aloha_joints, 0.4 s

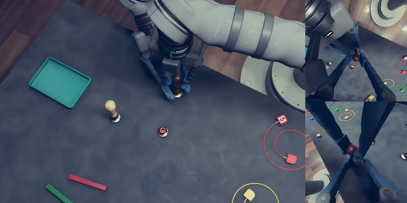R joints 48 15 -53 58 110 -71 -49, 631 26 19, 7 76 -64, 100 -9 0, 23. L joints 65 5 -62 58 95 -119 -52, 630 26 80, 0 0 -100, -68 73 0, 20. Camera 840 388 945, -14 -36 -92, -86 50 -6
[1.128, 0.082, -1.087, 1.015, 1.661, -2.068, -0.905, 0.16, 0.835, 0.268, -0.919, 1.014, 1.915, -1.232, -0.862, 0.19]

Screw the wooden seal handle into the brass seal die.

[1.113, 0.075, -1.054, 1.017, 1.641, -2.091, -1.952, 0.00, 0.834, 0.266, -0.919, 1.007, 1.914, -1.232, -0.866, 0.17]
